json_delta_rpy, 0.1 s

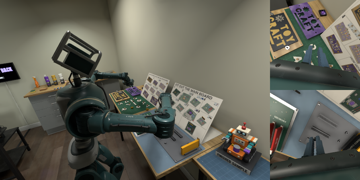R 497 -132 90, 0 0 -100, 69 -73 0, 8. L 488 531 188, 42 52 -75, 77 -63 -1, 18. Base. Camera 110 -732 643, 29 89 -36, 92 -36 -13

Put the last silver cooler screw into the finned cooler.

{"right": {"position": {"x": -9.2, "y": 18.4, "z": 3.3}, "rotation": {"roll": 0.0, "pitch": 0.4, "yaw": 4.0}, "grip": 0.00}}
